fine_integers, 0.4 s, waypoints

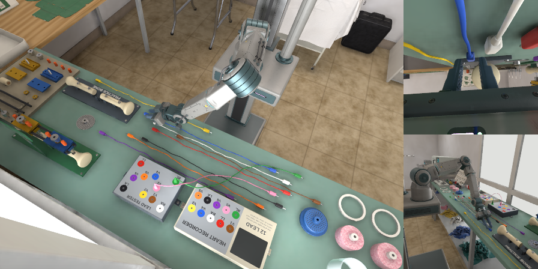R 475 -306 24, 6 -84 -54, 100 7 0, 25. Base. Camera 951 207 958, -46 -22 -86, -49 87 5
47487,-30623,2420,15463,16653,-8505,2487,0,0,0

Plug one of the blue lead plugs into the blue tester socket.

47496,-31345,1411,15455,16652,-8490,2487,5,0,2
